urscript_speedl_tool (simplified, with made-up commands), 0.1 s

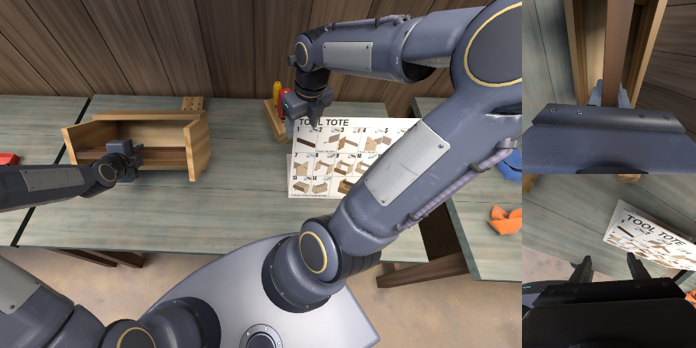R 108 510 426, 0 100 -1, 89 0 46, 66. L -372 624 430, 0 63 78, 0 -78 63, 20. Base. Head -27 61. Camera 825, 0 87 49, 100 0 0

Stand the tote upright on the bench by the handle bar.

right: speedl(in_tool([0.000, 0.000, 0.000, 0.00, 0.00, 0.00]), a=5)
right: rq_move(102)
left: speedl(in_tool([0.002, 0.077, 0.019, 0.67, -0.04, 0.02]), a=5)
left: rq_move(254)
set_base([0.000, 0.000, 0.00])
set_head([0.00, 0.00])
